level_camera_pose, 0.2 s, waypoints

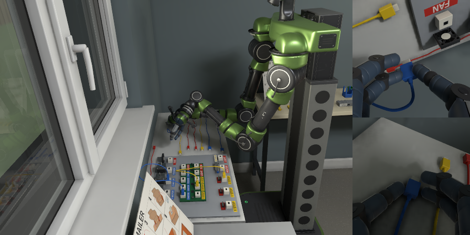R -84 859 1736, -9 50 86, 90 -33 29, 21, tips 0 -17 144, 12 20 147, -12 20 146. L -78 769 1354, -50 86 -9, -37 -30 -88, 12, tips 0 10 145, 12 -23 147, -12 -17 146. Base. Camera 877, -3 44 90, 100 8 0
R479715684491550586590467529021t500500500i500500500m500500500 L481692589450586491463470412012t500500500i500500500m500500500 B500500500

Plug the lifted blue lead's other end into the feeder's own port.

R479715684491551586590467529000t500519496i500503500m500473488 L480692589450586491463470412000t500484493i500499500m501522491
